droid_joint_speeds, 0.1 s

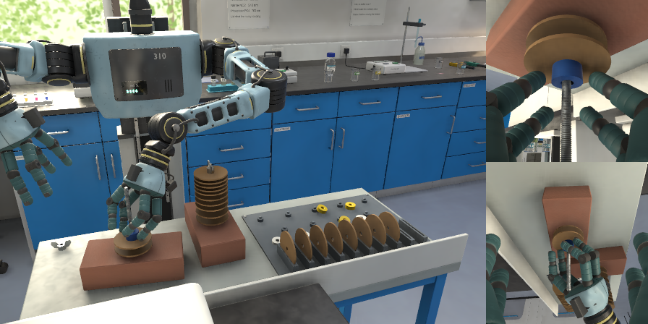R joints 118 56 -116 91 -57 73 38, 522 -232 224, 7 37 -93, -99 17 0, 112, tips 19 -66 131, 19 66 131, -19 66 131, -19 -66 131. L joints 80 15 -92 85 65 -49 -65, 551 -105 105, 38 -48 -79, 79 62 0, 36, tips 18 26 131, 19 -26 131, -19 -20 130, -19 20 130. Torso joints 679. Base. Camera 1255 -88 534, -87 28 -39, 31 95 0

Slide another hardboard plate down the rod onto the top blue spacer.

[0.00, 0.00, 0.00, 0.00, 0.00, 0.00, 0.00, 0.00, 0.000, 0.000, 0.000, 0.000, 0.000, 0.000, 0.000, 0.000, 0.000, 0.000, 0.000, 0.000, 0.00, 0.03, 0.00, 0.04, 0.00, -0.01, 0.01, 0.67, 0.000, 0.000, 0.000, 0.000, 0.000, 0.000, 0.000, 0.000, 0.000, 0.000, 0.000, 0.000, 0.000, 0.000, 0.000, 0.00]
